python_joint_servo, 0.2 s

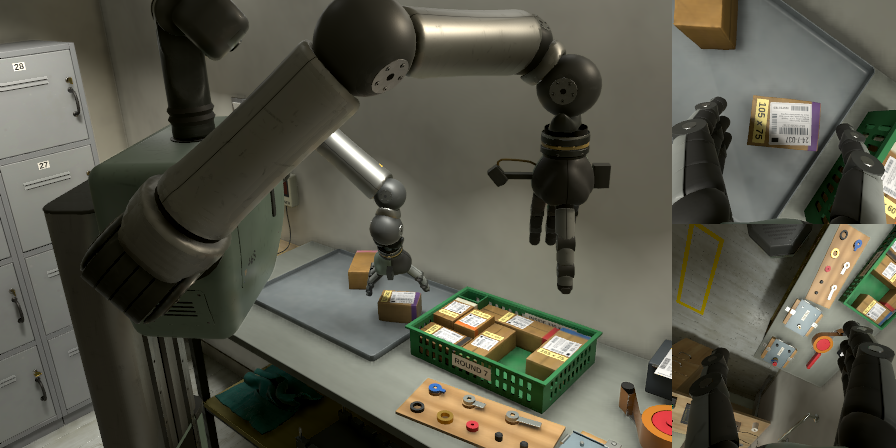R joints 134 0 -122 77 -71 50 72, 559 -1 478, 0 0 -100, 0 100 0, 126, tips 0 -75 145, 23 74 147, 0 74 147, -23 74 147. L joints 76 97 -117 113 -55 -42 -80, 266 626 97, 4 47 -88, 100 -6 1, 126, tips 0 72 145, 23 -72 147, 0 -71 147, -23 -72 147. Torso joints 874. Base. Camera 430 -842 869, -19 91 -37, 98 18 -7
right.servo_j([2.334, 0.002, -2.128, 1.335, -1.242, 0.865, 1.258])
right.gripper.move(0.126)
right.move_thumb(0.000, -0.075, 0.145)
right.move_index(0.023, 0.074, 0.147)
right.move_middle(0.000, 0.074, 0.147)
right.move_ring(-0.023, 0.074, 0.147)
left.servo_j([1.332, 1.691, -2.048, 1.979, -0.964, -0.729, -1.400])
left.gripper.move(0.126)
left.move_thumb(0.000, 0.072, 0.145)
left.move_index(0.023, -0.072, 0.147)
left.move_middle(0.000, -0.071, 0.147)
left.move_ring(-0.023, -0.072, 0.147)
torso.move(0.874)
base.move(0.000, 0.000, 0.000)

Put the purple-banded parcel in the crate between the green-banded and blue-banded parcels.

right.servo_j([2.332, -0.002, -2.133, 1.327, -1.241, 0.867, 1.253])
left.servo_j([1.364, 1.774, -1.974, 1.868, -0.956, -0.364, -1.598])
left.move_thumb(0.000, 0.073, 0.145)
left.move_index(0.023, -0.071, 0.147)
